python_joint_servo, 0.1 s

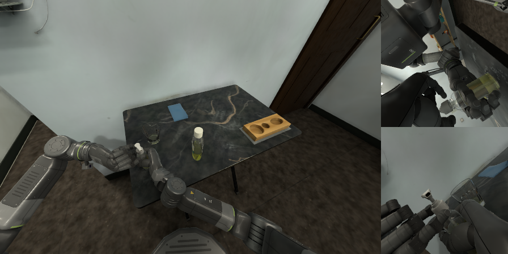R joints 31 4 -64 101 -38 -32 137, 442 214 61, 21 97 -12, 97 -20 11, 0, tips 15 44 121, 20 51 126, 4 48 123, -13 47 121, -27 49 109. L joints 24 50 -12 106 132 -78 -157, 425 170 113, 52 -84 -17, 85 52 1, 23, tips 15 -20 125, 15 -73 126, 6 -45 65, -10 -40 58, -22 -40 53. Torso joints 178. Base. Head -3 37. Camera 164 -2 510, 69 -4 -72, -5 -100 1
right.servo_j([0.536, 0.077, -1.120, 1.765, -0.670, -0.562, 2.397])
right.gripper.move(0.000)
right.move_thumb(0.015, 0.044, 0.121)
right.move_index(0.020, 0.051, 0.126)
right.move_middle(0.004, 0.048, 0.123)
right.move_ring(-0.013, 0.047, 0.121)
right.move_little(-0.027, 0.049, 0.109)
left.servo_j([0.427, 0.873, -0.208, 1.843, 2.296, -1.368, -2.746])
left.gripper.move(0.023)
left.move_thumb(0.015, -0.020, 0.125)
left.move_index(0.015, -0.073, 0.126)
left.move_middle(0.006, -0.045, 0.065)
left.move_ring(-0.010, -0.040, 0.058)
left.move_little(-0.022, -0.040, 0.053)
torso.move(0.178)
base.move(0.000, 0.000, 0.000)
head.move(-0.047, 0.637)

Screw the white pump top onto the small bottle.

right.servo_j([0.532, 0.077, -1.117, 1.762, -0.677, -0.553, 2.403])
right.move_thumb(0.019, 0.070, 0.108)
right.move_index(0.020, 0.032, 0.117)
right.move_middle(0.005, 0.044, 0.121)
right.move_little(-0.027, 0.048, 0.108)
left.servo_j([0.393, 0.906, -0.151, 1.872, 2.324, -1.376, -2.720])
left.gripper.move(0.032)
left.move_thumb(0.015, -0.014, 0.124)
left.move_index(0.015, -0.079, 0.126)
left.move_middle(0.006, -0.043, 0.073)
left.move_ring(-0.010, -0.041, 0.063)
left.move_little(-0.021, -0.039, 0.056)
